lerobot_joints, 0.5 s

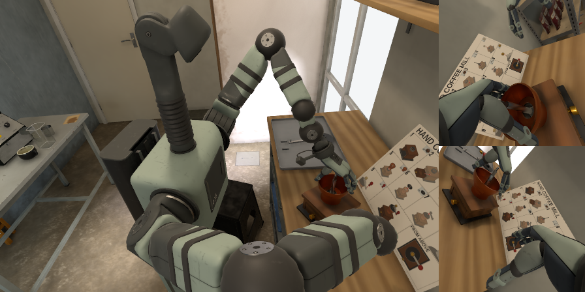R joints 127 25 48 102 23 -12 -62, 521 -40 174, 1 0 -100, 56 83 1, 81, tips 13 -10 103, 18 89 104, 3 90 105, -11 90 102. L joints 150 28 19 131 19 12 -27, 456 178 154, 0 1 -100, -95 31 0, 81, tips 12 15 101, 17 -93 103, 3 -89 105, -10 -86 102. Torso joints 726. Base. Camera 328 -438 780, -30 74 -61, 95 29 -12
{"right_j1.pos": 126.8, "right_j2.pos": 25.3, "right_j3.pos": 48.4, "right_j4.pos": 102.1, "right_j5.pos": 23.2, "right_j6.pos": -12.1, "right_j7.pos": -61.7, "right_grip.pos": 100, "right_thumb_x.pos": 12.5, "right_thumb_y.pos": -10.4, "right_thumb_z.pos": 103.3, "right_index_x.pos": 17.7, "right_index_y.pos": 89.0, "right_index_z.pos": 104.3, "right_middle_x.pos": 3.3, "right_middle_y.pos": 89.6, "right_middle_z.pos": 105.3, "right_ring_x.pos": -10.5, "right_ring_y.pos": 89.9, "right_ring_z.pos": 102.2, "left_j1.pos": 150.4, "left_j2.pos": 28.2, "left_j3.pos": 18.6, "left_j4.pos": 131.1, "left_j5.pos": 19.1, "left_j6.pos": 12.2, "left_j7.pos": -27.3, "left_grip.pos": 100, "left_thumb_x.pos": 11.8, "left_thumb_y.pos": 15.0, "left_thumb_z.pos": 101.5, "left_index_x.pos": 17.1, "left_index_y.pos": -92.9, "left_index_z.pos": 102.6, "left_middle_x.pos": 2.9, "left_middle_y.pos": -89.4, "left_middle_z.pos": 105.0, "left_ring_x.pos": -10.4, "left_ring_y.pos": -86.0, "left_ring_z.pos": 102.0, "t1.pos": 725.6, "forward.pos": 0.0, "left.pos": 0.0, "turn_left.pos": 0.0}

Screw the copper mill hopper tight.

{"right_j1.pos": 126.6, "right_j2.pos": 25.3, "right_j3.pos": 48.4, "right_j4.pos": 102.0, "right_j5.pos": 23.1, "right_j6.pos": -12.1, "right_j7.pos": -61.8, "right_grip.pos": 100, "right_thumb_x.pos": 12.5, "right_thumb_y.pos": -10.3, "right_thumb_z.pos": 103.3, "right_index_x.pos": 17.8, "right_index_y.pos": 89.0, "right_index_z.pos": 104.3, "right_middle_x.pos": 3.3, "right_middle_y.pos": 89.6, "right_middle_z.pos": 105.3, "right_ring_x.pos": -10.6, "right_ring_y.pos": 89.9, "right_ring_z.pos": 102.2, "left_j1.pos": 142.6, "left_j2.pos": 34.3, "left_j3.pos": 13.1, "left_j4.pos": 111.4, "left_j5.pos": -2.1, "left_j6.pos": -31.1, "left_j7.pos": -87.8, "left_grip.pos": 97, "left_thumb_x.pos": 12.4, "left_thumb_y.pos": 4.0, "left_thumb_z.pos": 105.0, "left_index_x.pos": 17.8, "left_index_y.pos": -87.8, "left_index_z.pos": 104.8, "left_middle_x.pos": 3.1, "left_middle_y.pos": -88.5, "left_middle_z.pos": 105.1, "left_ring_x.pos": -10.5, "left_ring_y.pos": -85.8, "left_ring_z.pos": 102.0, "t1.pos": 726.6, "forward.pos": -0.1, "left.pos": 0.0, "turn_left.pos": 0.0}
